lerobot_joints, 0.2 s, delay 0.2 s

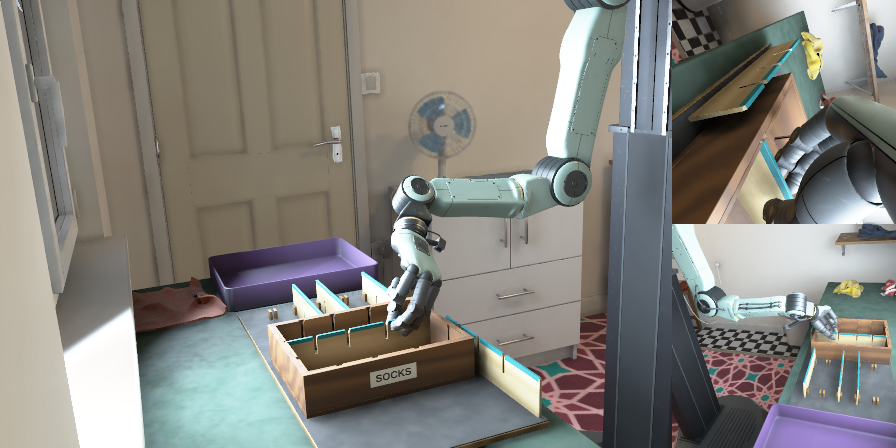R joints 1 6 91 47 -71 -111, 611 135 79, 57 10 -82, -7 99 8, 16, tips 20 39 148, 30 74 150, 9 74 150, -13 48 80. Torso joints 729. Base. Camera 1030 1131 525, -29 -93 -23, -95 32 -7
{"j1.pos": 1.3, "j2.pos": 6.2, "j3.pos": 90.9, "j4.pos": 46.5, "j5.pos": -71.4, "j6.pos": -110.9, "grip.pos": 14, "thumb_x.pos": 19.6, "thumb_y.pos": 39.0, "thumb_z.pos": 148.4, "index_x.pos": 30.5, "index_y.pos": 74.0, "index_z.pos": 150.5, "middle_x.pos": 8.5, "middle_y.pos": 73.8, "middle_z.pos": 150.2, "ring_x.pos": -13.5, "ring_y.pos": 48.2, "ring_z.pos": 80.0, "t1.pos": 729.2, "forward.pos": 0.0, "left.pos": 0.0, "turn_left.pos": 0.0}

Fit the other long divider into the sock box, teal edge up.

{"j1.pos": -0.4, "j2.pos": 5.7, "j3.pos": 99.1, "j4.pos": 43.3, "j5.pos": -74.2, "j6.pos": -100.2, "grip.pos": 14, "thumb_x.pos": 19.5, "thumb_y.pos": 39.0, "thumb_z.pos": 148.3, "index_x.pos": 30.4, "index_y.pos": 74.4, "index_z.pos": 150.5, "middle_x.pos": 8.5, "middle_y.pos": 73.2, "middle_z.pos": 150.3, "ring_x.pos": -13.5, "ring_y.pos": 48.2, "ring_z.pos": 80.2, "t1.pos": 729.1, "forward.pos": 0.0, "left.pos": 0.0, "turn_left.pos": 0.0}
